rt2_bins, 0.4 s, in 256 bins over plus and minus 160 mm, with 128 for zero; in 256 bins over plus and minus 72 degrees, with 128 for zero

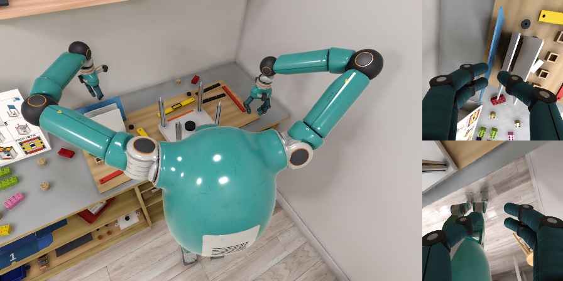R 299 -241 254, 0 1 -100, -6 -100 -1, 31, tips 0 -25 145, 12 23 147, -12 23 147. L 502 442 236, 11 3 -99, -84 -53 -11, 12, tips 0 15 145, 12 -14 147, -12 -13 146. Base. Camera -383 159 1001, 58 -18 -79, -20 -98 8

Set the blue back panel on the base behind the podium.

0 128 128 128 128 128 128 193 128 128 128 128 128 128 128 128 128 131 140 112 130 129 114 230 128 128 128 128 128 128 128 128 128 128 128 128
